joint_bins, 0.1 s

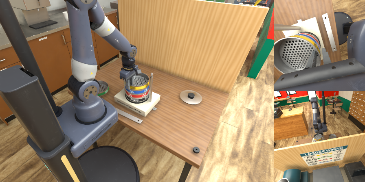R joints 11 15 124 0 42 -102, 319 -48 175, -1 0 -100, -100 -3 1, 22. Torso joints 556. Base. Camera -257 -542 758, 61 47 -63, 60 -80 -1

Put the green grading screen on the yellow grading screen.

128 120 125 128 138 128 50 128 128 128 128
